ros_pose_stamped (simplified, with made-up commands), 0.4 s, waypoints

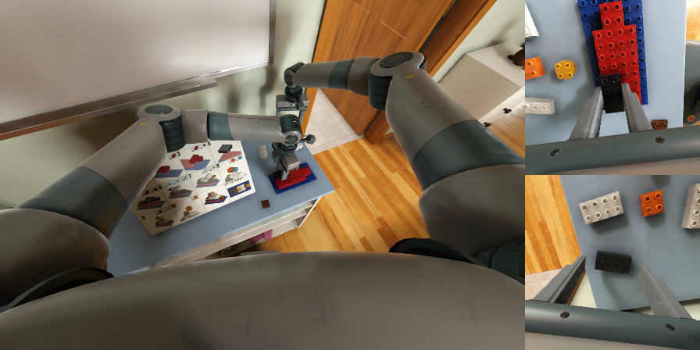R 748 -182 51, 0 0 -100, 3 100 0, 88. L 500 -119 46, 0 0 -100, -96 -29 0, 30. Base. Head -5 61. Camera 122 -7 724, 49 -4 -87, -9 -100 0
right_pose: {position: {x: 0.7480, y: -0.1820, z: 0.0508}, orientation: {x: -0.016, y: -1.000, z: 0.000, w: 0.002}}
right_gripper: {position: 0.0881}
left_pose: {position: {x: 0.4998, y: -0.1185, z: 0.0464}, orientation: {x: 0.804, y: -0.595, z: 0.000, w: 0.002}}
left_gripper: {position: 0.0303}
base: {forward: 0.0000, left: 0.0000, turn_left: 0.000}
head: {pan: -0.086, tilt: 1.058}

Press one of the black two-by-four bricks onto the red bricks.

right_pose: {position: {x: 0.7483, y: -0.1821, z: 0.0502}, orientation: {x: -0.016, y: -1.000, z: 0.001, w: 0.003}}
right_gripper: {position: 0.0887}
left_pose: {position: {x: 0.4995, y: -0.1179, z: 0.0302}, orientation: {x: 0.801, y: -0.598, z: 0.000, w: -0.002}}
left_gripper: {position: 0.0000}
base: {forward: 0.0001, left: 0.0003, turn_left: 0.000}
